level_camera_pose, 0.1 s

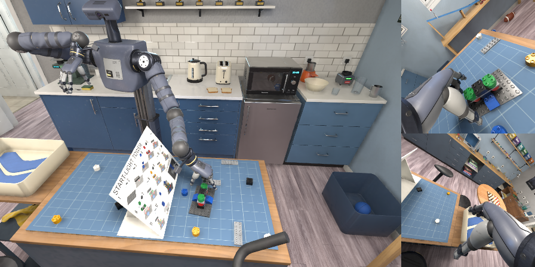R -598 372 938, 0 100 0, -36 0 -93, 96, tips 15 -12 123, 21 106 124, 4 106 125, -13 107 122, -28 104 102. L 9 739 626, 0 100 0, -97 0 24, 71, tips 15 12 123, 15 -105 124, 7 -43 74, -10 -40 66, -21 -39 60. Base. Camera 819, 0 57 82, 100 1 0
R351593484500600500464500407096t500500500i500500500m500500500r500500500l500500500 L502685407500600500403500524071t500500500i500500500m500500500r500500500l500500500 B500500500

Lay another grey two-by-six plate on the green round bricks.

L502685407500600500403500524069t500496501i500502501
